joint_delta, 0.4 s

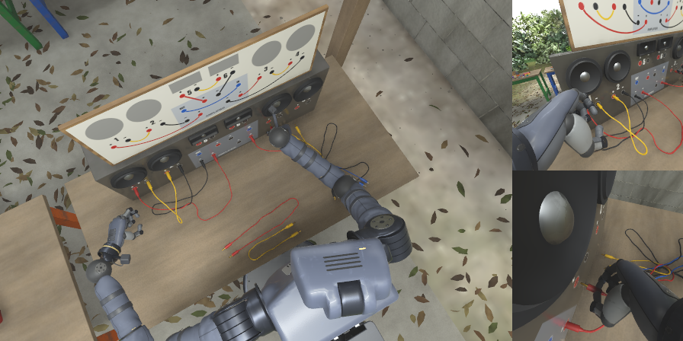R joints 33 15 -31 87 3 -98 130, 622 -193 110, 46 32 -83, -3 -93 -37, 0, tips 18 36 106, 19 56 109, 7 45 63, -11 43 56, -22 42 51. L joints -4 59 9 88 112 -54 -29, 507 418 205, 15 -57 -81, -93 20 -31, 12, tips 17 -28 106, 17 -66 108, 7 -44 74, -10 -40 66, -21 -39 60. Torso joints 804. Base. Camera 171 118 1355, 25 -13 -96, -47 -88 0

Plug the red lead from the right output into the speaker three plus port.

R507501498488501522487500t504526481i506475480m500500500r500499500l501499500 L500500500500500500500499t500500500i500500500m500500500r500500500l501500500 B500500500
